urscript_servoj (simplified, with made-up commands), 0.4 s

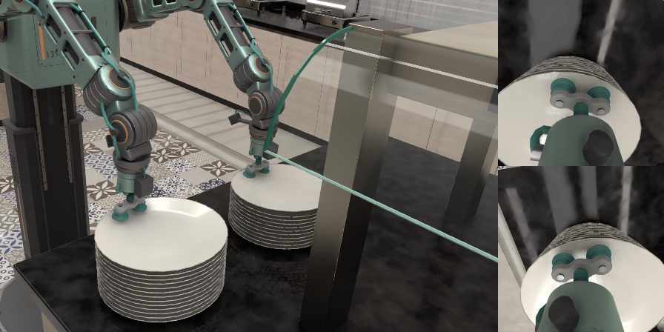R joints 113 -9 -1 66 -7 -52 5, 655 -162 133, -9 -1 -100, -14 99 0, 40. L joints 111 -3 2 68 2 -47 -2, 656 209 111, -6 2 -100, 8 100 1, 0. Torso joints 786. Camera 1382 -607 657, -61 66 -44, 70 71 8
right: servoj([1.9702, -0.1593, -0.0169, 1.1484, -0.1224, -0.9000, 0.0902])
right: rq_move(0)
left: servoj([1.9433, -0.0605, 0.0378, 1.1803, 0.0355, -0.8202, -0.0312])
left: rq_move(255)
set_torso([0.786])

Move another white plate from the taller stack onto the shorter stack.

right: servoj([1.9468, -0.1576, -0.0184, 1.1316, -0.1210, -0.8945, 0.0880])
right: rq_move(255)
left: servoj([1.9294, -0.0606, 0.0372, 1.1654, 0.0359, -0.8279, -0.0310])
left: rq_move(0)
